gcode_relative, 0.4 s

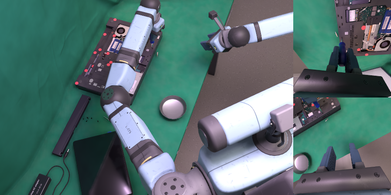R 598 -127 919, 60 29 -74, 43 -91 0, 36. L 756 45 879, 0 0 -100, 87 49 0, 19. Camera -217 434 2236, 46 -16 -87, -41 -91 -4

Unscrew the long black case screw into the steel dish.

T2 G91 G1 X-0.1 Y-0.6 Z1.0 A0.1 B0.0 C-42.3 S0.5
